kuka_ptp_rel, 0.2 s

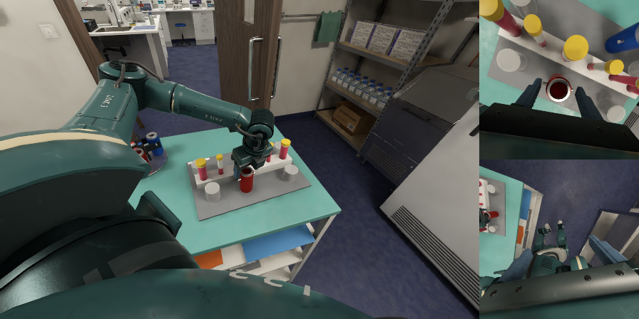R joints 162 34 -115 91 -32 110 -126, 310 -168 555, 0 0 -100, 0 -100 0, 110. L joints 93 61 -110 113 -107 82 -51, 423 325 103, 7 24 -97, 96 -27 0, 66. Torso joints 476. Base. Head 42 43. Camera 91 56 550, 54 49 -68, 67 -74 0

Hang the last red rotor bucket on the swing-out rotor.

L: PTP_REL {A1 -0.21, A2 -0.01, A3 -0.10, A4 -0.14, A5 -0.19, A6 -0.25, A7 -0.02}
